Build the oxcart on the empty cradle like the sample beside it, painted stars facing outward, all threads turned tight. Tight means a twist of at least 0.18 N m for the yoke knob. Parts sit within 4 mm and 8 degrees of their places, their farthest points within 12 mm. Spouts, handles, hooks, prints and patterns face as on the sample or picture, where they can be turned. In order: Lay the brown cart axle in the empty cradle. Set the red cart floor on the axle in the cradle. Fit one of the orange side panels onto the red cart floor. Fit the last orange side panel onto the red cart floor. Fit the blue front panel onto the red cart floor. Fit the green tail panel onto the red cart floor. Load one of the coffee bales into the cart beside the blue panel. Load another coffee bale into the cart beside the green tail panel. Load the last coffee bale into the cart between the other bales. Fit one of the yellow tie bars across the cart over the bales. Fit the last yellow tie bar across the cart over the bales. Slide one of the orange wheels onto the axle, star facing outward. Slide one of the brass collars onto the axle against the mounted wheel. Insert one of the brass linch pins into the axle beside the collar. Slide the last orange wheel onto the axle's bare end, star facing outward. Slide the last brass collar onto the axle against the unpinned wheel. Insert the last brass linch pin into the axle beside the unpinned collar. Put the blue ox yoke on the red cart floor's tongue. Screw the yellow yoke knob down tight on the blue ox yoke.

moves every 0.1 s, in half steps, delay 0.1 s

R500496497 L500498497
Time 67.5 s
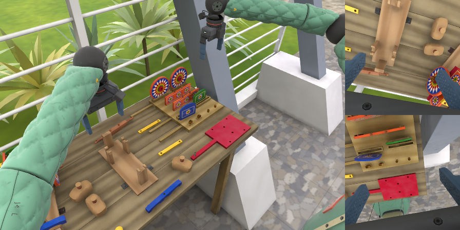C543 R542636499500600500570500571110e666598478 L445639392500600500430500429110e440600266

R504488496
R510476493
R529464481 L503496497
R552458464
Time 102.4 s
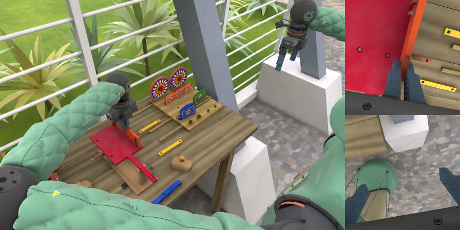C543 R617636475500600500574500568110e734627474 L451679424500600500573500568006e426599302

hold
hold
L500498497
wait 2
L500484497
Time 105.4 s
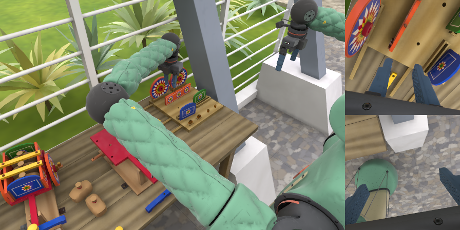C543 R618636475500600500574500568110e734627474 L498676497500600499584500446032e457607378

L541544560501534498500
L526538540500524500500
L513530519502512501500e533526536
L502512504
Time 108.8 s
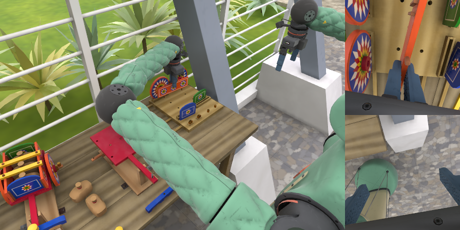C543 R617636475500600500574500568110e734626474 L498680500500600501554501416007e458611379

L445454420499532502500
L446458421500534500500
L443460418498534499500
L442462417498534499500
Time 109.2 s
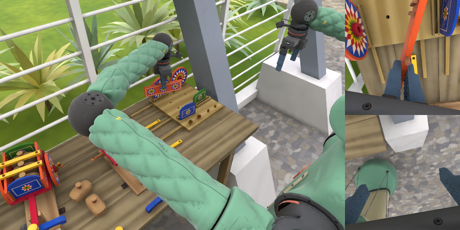C543 R618636475500600500574500568110e734627474 L487670483500600501531501405007e446606362

L442464417500534500500
L443466415500534500500e465492426
L443466415500534500500
L442468414499534502500
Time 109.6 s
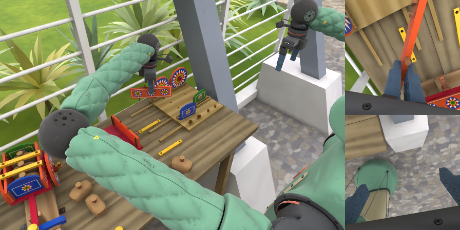C543 R617636475500600500574500568110e734627474 L474663465500600501506501400007e436604344

L443474415497534500500
L440474416498536499500
L440478416500536500500e476508423
L442480414500536500500e479510419
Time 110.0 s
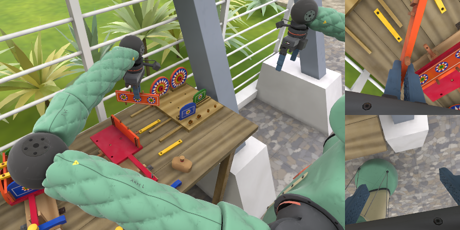C543 R618636475500600500574500568110e734627474 L461657447500600500479500402007e429605324

L441482411500536500500e482514422
L441486411499536502500e485516422
L443492415499534502500e488518424
L440500416500534500500e491520424
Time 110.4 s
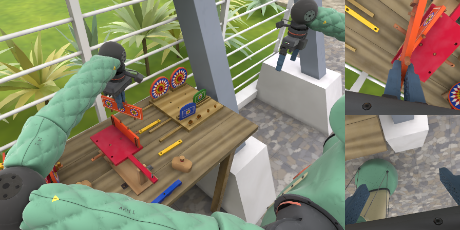C543 R618636475500600500574500568110e734627473 L448654428500600501453500412007e425607304

L442516414498534499500
L445530420498532499500
L459548440500526500500
L474560462500516500500
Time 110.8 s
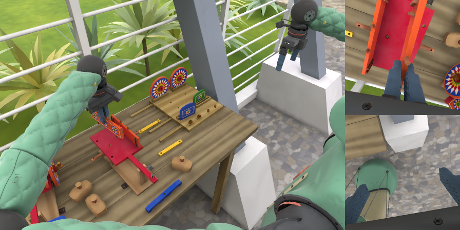C543 R618636475500600500574500568110e734627473 L436657411500600500432500427007e423612285

L487556481e496524492
L497534495e498512506
L503514497e499504507
L503502497502500501500e499504507
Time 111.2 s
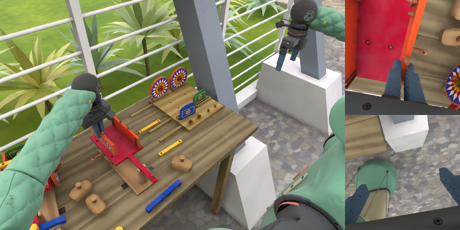C543 R617636475500600500574500568110e735627473 L432669406500600500427500432007e422617280

hold
L500496497500500500500
L500502497
L497516497
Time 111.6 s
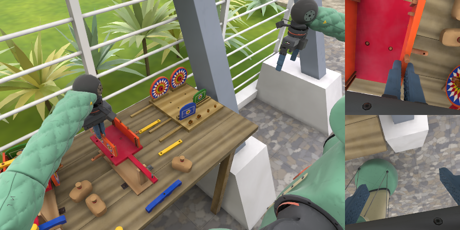C543 R618636475500600500574500568110e734627473 L432669406500600500427500432007e422618279

L498526496
L498524496
L500516497
L500512497
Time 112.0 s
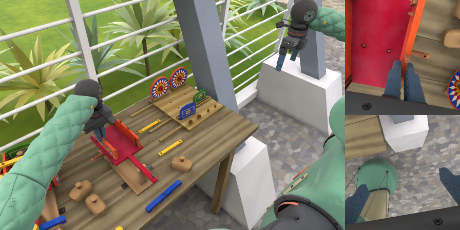C543 R617636475500600500574500568110e734627473 L432674406500600500427500432007e422620279

L500516497
hold
hold
hold
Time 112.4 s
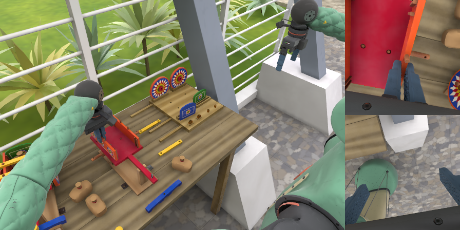C543 R618636475500600500574500568110e734627474 L432674406500600500427500432007e422620279

hold
hold
L501514498
L503524500
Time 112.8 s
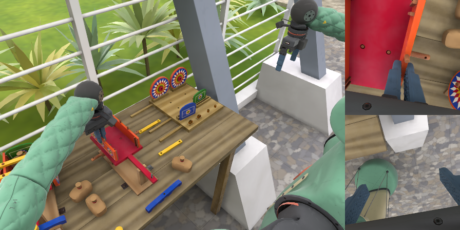C543 R618636475500600500574500568110e734627474 L432675406500600501427500432007e422620279

L506534502
L507542504
L507544504
L507548504
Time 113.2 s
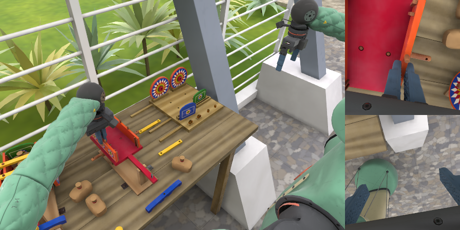C543 R618636475500600500574500568110e734627474 L432677406498600500427498432007e422621280

L507548504
hold
hold
hold
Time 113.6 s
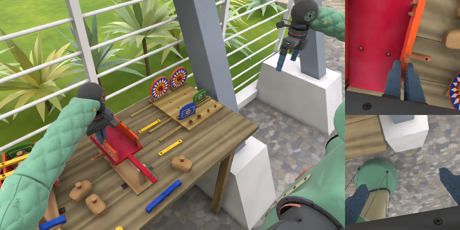C543 R618636475500600500574500568110e734627474 L432677406498600500427498432007e422621281

L509548505
Le498516509
hold
R498498499 L498500499500500500500
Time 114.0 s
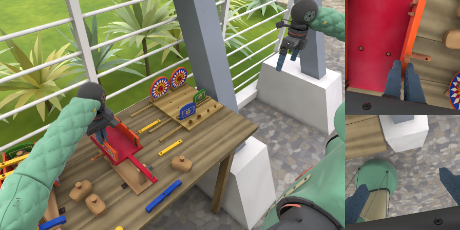C543 R618636475500600500574500568110e734627474 L432677406498600499427498432007e422621281

hold
hold
hold
hold
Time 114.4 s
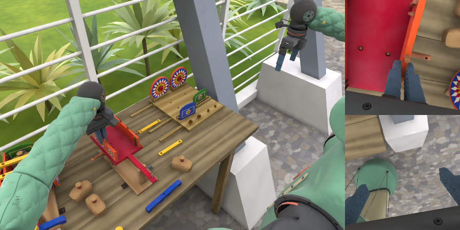C543 R617636475500600500574500567110e734627474 L432677406498600498426497432007e422621281

L501500498505498497500
L500500497505498494500
L500500497504498495500
L500500497501498498512
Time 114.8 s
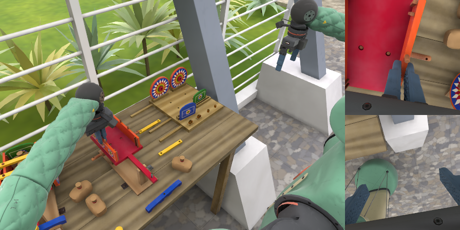C543 R617636475500600500574500568110e734627474 L432677406500600501427500432007e422621280

L500500497
hold
hold
hold
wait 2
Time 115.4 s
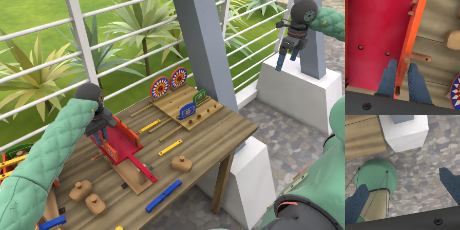C543 R617636475500600500574500568110e734627473 L432677406500600501427501431019e422621279

hold
L501500496
hold
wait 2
L500488497
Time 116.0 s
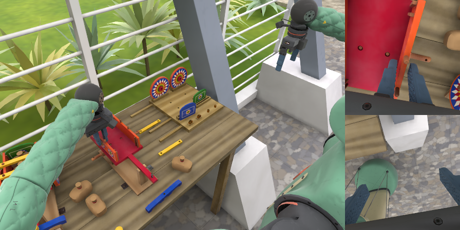C543 R617636475500600500574500568110e734627473 L432677406500600501427501431019e422621279

L500472497
L500450497
L504436498
L521434512500490500500
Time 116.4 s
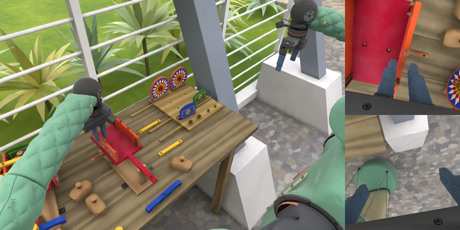C543 R617636475500600500574500568110e735627473 L432670406500600501427501431019e422620279

L539448531500480500500
L561466549500470500500e501474567
L575482560500464500511e504472579
L581492563501462498500
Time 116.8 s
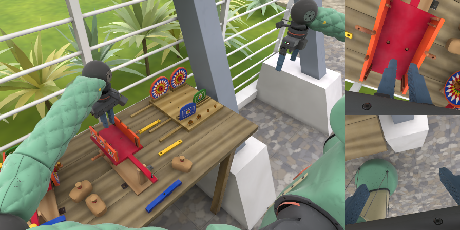C543 R617636475500600500574500568110e735627473 L442660414500600501441501420019e422614287

L581498563501462498500
L577502560500462500500
L579506561500462500500e513486593
L579508561501462498500e518484591
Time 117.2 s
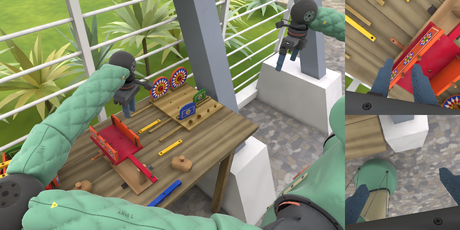C543 R617636475500600500574500568110e734627474 L460661429500600501466500406030e424610304

L581508563501462498500
L579512561501462498500
L581514563501462498500
L577516560500462500500e531494594
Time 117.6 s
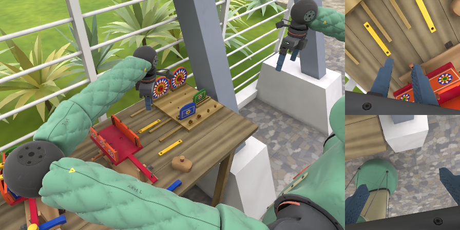C543 R618636475500600500574500568110e734627474 L477664443500600501495501400030e428607323

L579516561500462500500e535492595
L579518561503462500500e538500595
L581522563503462500500e542504596
L581526563501462498500e547508597
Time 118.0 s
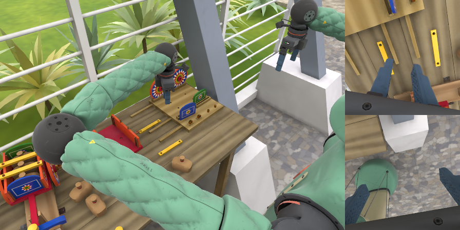C543 R618636475500600500574500568110e734627474 L495668457500600501524501403030e435605342

L577526560501462498500e548510592
L573530556500464500500e549514588
L568534552501468498500e548520583
L546534536501478498500
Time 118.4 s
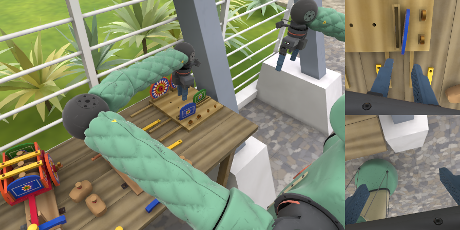C543 R618636475500600500574500568110e734627474 L512675472500600500550500414030e445605361

L524524518502488501500
L509510505
hold
L500498497501500498500
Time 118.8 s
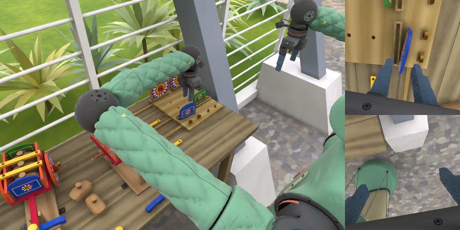C543 R617636475500600500574500568110e734626474 L517680476500600501557501418030e450607369

hold
L500498497
L501504496
L502512494
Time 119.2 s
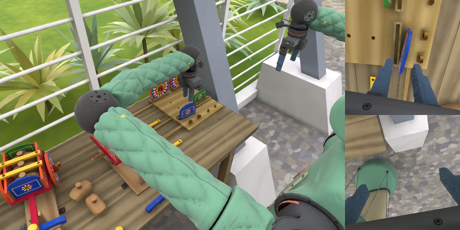C543 R618636475500600500574500568110e734627474 L517680476500600501557501418030e450608369

L504524493
L505534494499502502500
L503536497
L501534498500500500500
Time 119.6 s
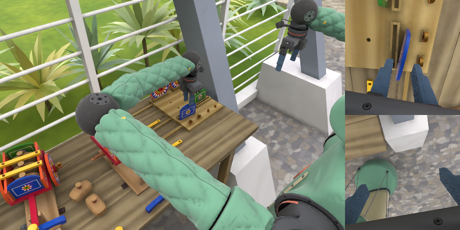C543 R617636475500600500574500568110e734627474 L518687475500600500557500418030e450611369

L500524497
L500516494
L498508496
L500502497
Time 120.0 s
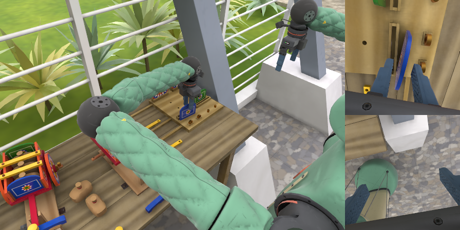C543 R617636475500600500574500568110e734627474 L518692475500600500557500418030e449614370

hold
L501496498500500500470
hold
hold
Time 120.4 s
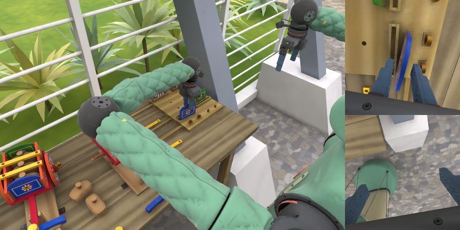C543 R618636475500600500574500568110e734627474 L518693475500600500557500418017e449614370

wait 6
L500496497
hold
hold
L500490497
L500482497
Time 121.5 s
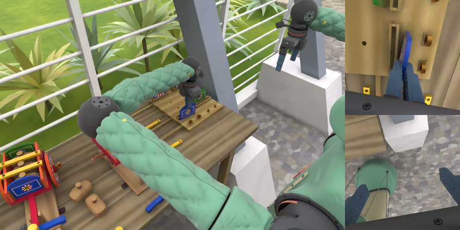C543 R617636475500600500574500568110e734627474 L518693475500600500557500418004e449614370

L500468497
L497454495
L484436479e494470482
L470424461500498500500
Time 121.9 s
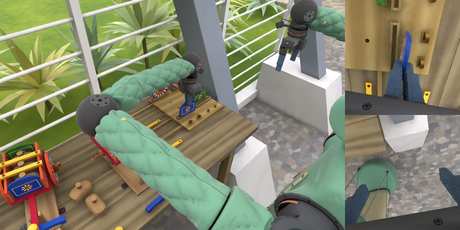C543 R617636475500600500574500568110e734627474 L517686475500600500557500418004e449611369

L455426441500496500500
L446438431500496500500
L438446424498496499500
L438454424498496499500e467484428
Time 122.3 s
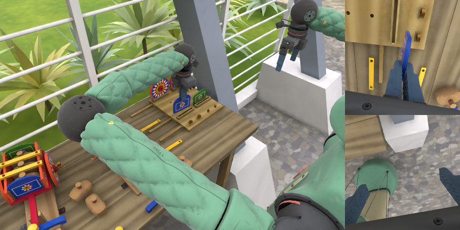C543 R617636475500600500574500568110e734627474 L508672464500600501559501419004e442603355

L436456420500496500500e466484419
L438460419500496500500e469490419
L435464419500496500500
L433466418499496502500
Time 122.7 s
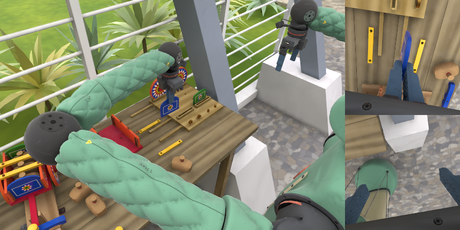C543 R618636475500600500574500568110e734627474 L495662447500600501561501421004e434599335

L433468418497496500500
L435470419498494499500e480502412
L433472418500494500500e482502409
L433474415500496500500e485508409
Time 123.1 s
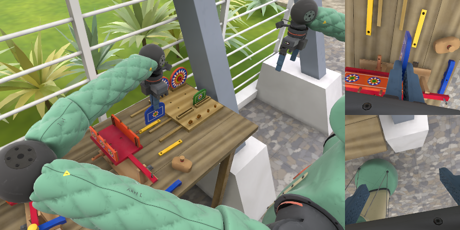C543 R617636475500600500574500568110e734627474 L480656429500600500564500423004e428599314

L432478416500496500500e488514412
L432484416500496500500e491518411
L433490418499496502500e494518414
L441498427499496502500e497520426
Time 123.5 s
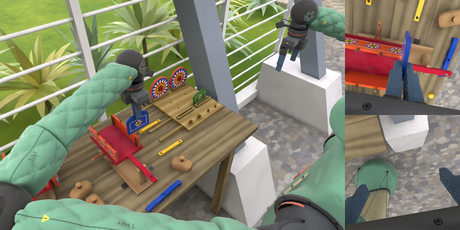C543 R617636475500600500574500568110e734627474 L465652411500600501566500425004e425601291

L460508448e497520451
L478512471500498500500
L490508487
L497502495
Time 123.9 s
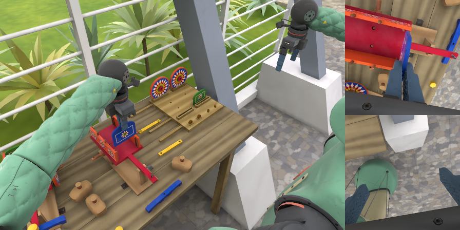C543 R618636475500600500574500568110e735627473 L456653400500600501568500427004e425605277

hold
hold
L501508498498500499500
L502520501
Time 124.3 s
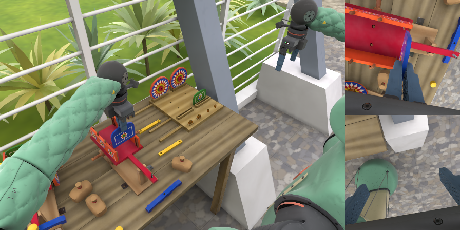C543 R617636475500600500574500568110e734627474 L455654400500600500568500427004e425605277

L502524501
L501520498
hold
hold
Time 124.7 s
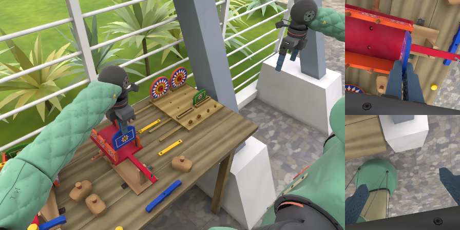C543 R617636475500600500574500568110e734627474 L456659400500600500568499427004e424607278

L500498497
hold
hold
hold
L500510497
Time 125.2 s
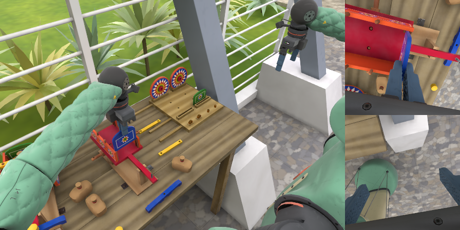C543 R617636475500600500574500568110e734627474 L456659400500600500568499427004e424607278

L500526497
L500540497e496514507
L501548496e496514507
L501538496
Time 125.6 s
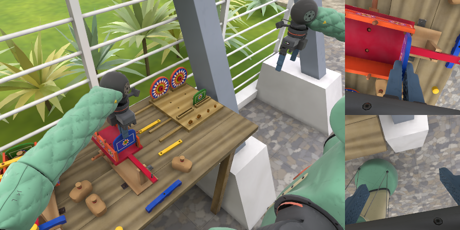C543 R617636475500600500574500568110e734627474 L456665400501600500568499427004e424609278

L500522497
L500510497
L500504497500500500512
hold
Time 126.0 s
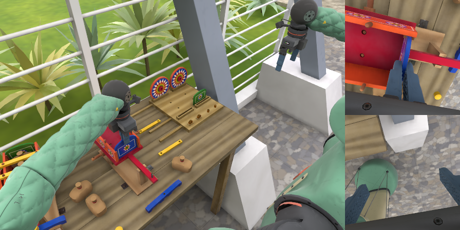C543 R617636475500600500574500568110e734627474 L456671400501600500568499427004e424612278

hold
hold
hold
hold
L500488497
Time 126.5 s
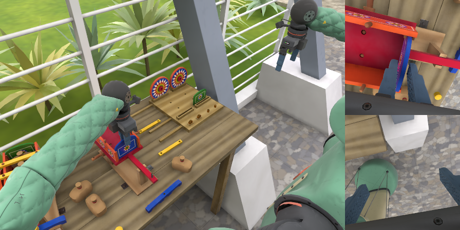C543 R617636475500600500574500568110e734627474 L456672400501600500568499427016e423612278

L500478497
L500462497
L503448500
L514444517
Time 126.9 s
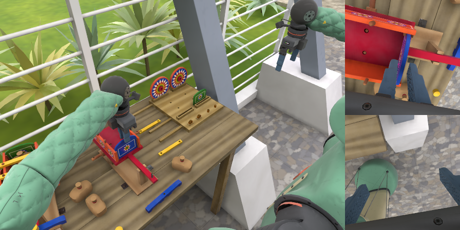C543 R617636475500600500574500568110e734627474 L456666400501600500568499427016e424610278

L532454537501500498500e503472552
L548470561503500497500e502476575
L559482576504500495513e504480592
L564494580
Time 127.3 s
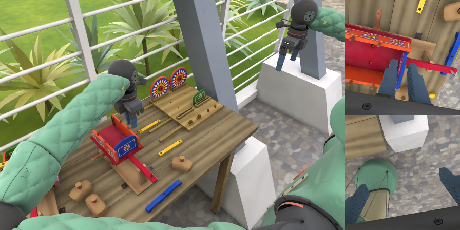C543 R618636475500600500574500567110e734627474 L464657411502600501568499427016e425605287

L562498578504500498500
L562502578505500497500
L563506577505498497500e515496597
L562508579504498495500e520496598
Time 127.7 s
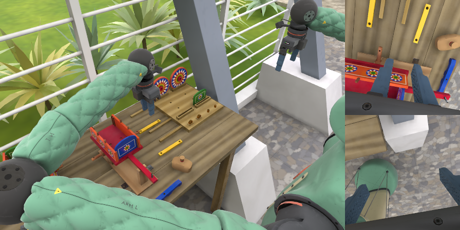C543 R617636475500600500574500568110e734627474 L477658429504600503568499427029e426602308

L563508580504500495500e523502600
L563512580505500497500e524508599
L564514580505500497500e528508597
L562516578505500497500
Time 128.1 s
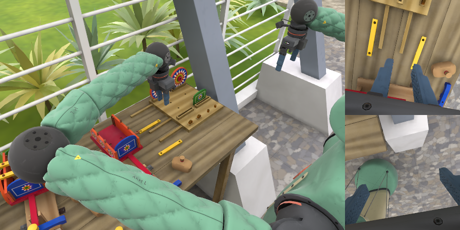C543 R618636475500600500574500568110e734627474 L491661447507600506569499427029e431601328

L562516578505500497500
L560514577505500497500
L560518577504500495500
L562520578504500495500e546518594
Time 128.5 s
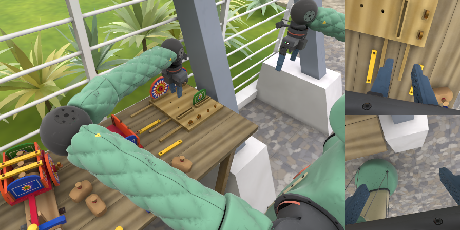C543 R617636475500600500574500568110e734627474 L505665466510599508569499427029e438603347

L559520576505500497500
L560522577505500497500
L560526577505500497500
L560526577
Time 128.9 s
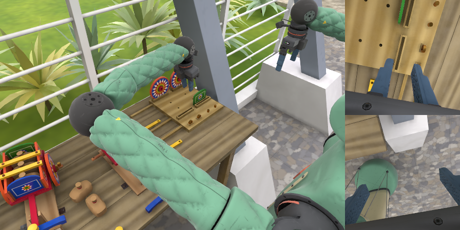C543 R618636475500600500574500568110e734627474 L518671483513599511568499427029e448607365

L560530574504500498500
L554534569505500497500e557532575
L545534559
L530528536504498498500
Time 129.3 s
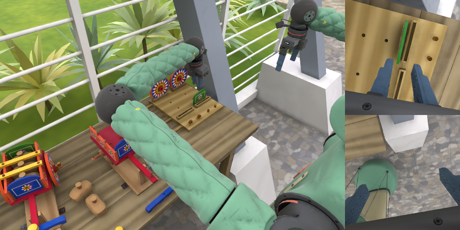C543 R618636475500600500574500568110e734627474 L531678500515598513568499427029e459612381

L517522517
L503510505
hold
L500496497
